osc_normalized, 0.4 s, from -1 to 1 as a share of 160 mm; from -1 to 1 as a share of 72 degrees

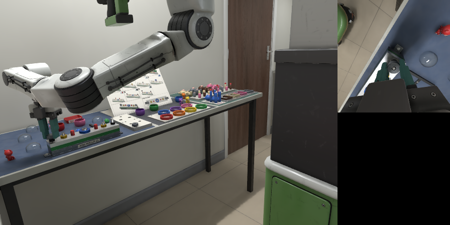R 662 415 877, 0 0 -100, 61 79 0, 29. Base. Camera -287 469 1171, 82 -50 -27, -53 -85 -7

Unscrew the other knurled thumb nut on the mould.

[-0.003, 0.003, 0.000, 0.000, 0.000, 0.274, 0.07, 0.000, 0.000, 0.000]
